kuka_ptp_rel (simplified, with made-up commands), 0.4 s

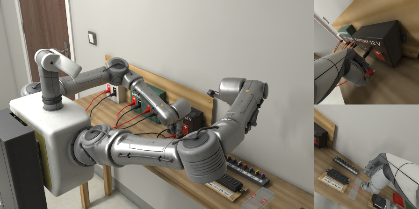R joints 116 106 -103 103 -82 62 -160, 546 -447 1199, 0 0 -100, 100 0 0, 25, tips 15 30 134, 26 71 135, 7 71 135, -11 44 71. L joints 96 18 -97 89 77 -98 156, 657 -31 949, 6 -2 -100, -44 -90 0, 10, tips 16 -37 134, 25 -64 135, 7 -64 135, -11 -47 60. Torso joints 724. Base. Camera -428 -1021 1859, 62 64 -45, 72 -69 1

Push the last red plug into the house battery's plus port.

R: PTP_REL {A1 -0.23, A2 0.09, A3 -0.19, A4 0.24, A5 -0.17, A6 -0.42, A7 0.11}
L: PTP_REL {A1 -1.17, A2 1.35, A3 -0.07, A4 -0.64, A5 2.22, A6 -0.90, A7 4.61}
L: GRIP(0.0)
SET_torso({t1 3.1})
